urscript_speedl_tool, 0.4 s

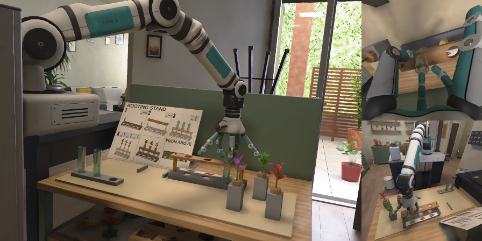R 198 290 1116, -1 100 -1, 4 1 100, 50, tips 0 -33 146, 109 -35 133, 19 27 146, -19 27 146, -110 -36 132. Base. Camera 1282, 1 15 99, 100 -6 0

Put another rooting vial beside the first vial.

speedl(in_tool([0.006, 0.000, -0.071, 0.00, 0.00, 0.00]), a=5)
rq_move(173)
set_thumb([0.000, 0.000, 0.000])
set_index([0.003, -0.001, 0.000])
set_middle([0.000, 0.000, 0.000])
set_ring([0.000, 0.000, 0.000])
set_little([-0.003, -0.001, -0.005])
set_base([0.000, 0.000, 0.000])
